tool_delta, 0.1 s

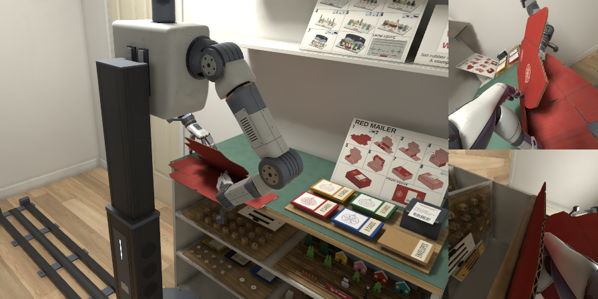R 75 718 1273, 62 33 71, -74 -7 67, 96, tips 13 -11 122, 21 101 125, 4 106 125, -12 107 122, -28 104 102. L -87 659 1475, 11 98 -15, -79 17 59, 96, tips 15 12 123, 20 -96 127, 4 -107 125, -13 -107 122, -28 -104 102. Base. Camera 1590, 1 40 92, 100 -4 0

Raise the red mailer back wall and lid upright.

R509495502501502496489t504502501i510490502m500500500r500500500l500500500 L492499519493495511500t500499500i500501500m500500500 B500500500
